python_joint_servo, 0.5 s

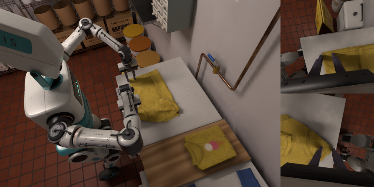R joints 99 35 -106 118 91 -77 -4, 375 -116 9, 0 0 -100, -100 8 0, 41. L joints 106 34 -117 99 101 -70 -35, 466 166 9, 0 0 -100, 100 -8 0, 40. Torso joints 341. Base. Camera 333 -638 947, 13 57 -82, 92 -37 -11
right.servo_j([1.723, 0.603, -1.858, 2.051, 1.592, -1.340, -0.065])
right.gripper.move(0.041)
left.servo_j([1.844, 0.602, -2.046, 1.734, 1.756, -1.227, -0.604])
left.gripper.move(0.040)
torso.move(0.341)
base.move(0.000, 0.000, 0.000)

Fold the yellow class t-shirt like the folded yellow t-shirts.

right.servo_j([1.697, 0.602, -1.867, 2.043, 1.561, -1.326, -0.065])
left.servo_j([1.823, 0.597, -2.054, 1.727, 1.737, -1.206, -0.601])
torso.move(0.342)
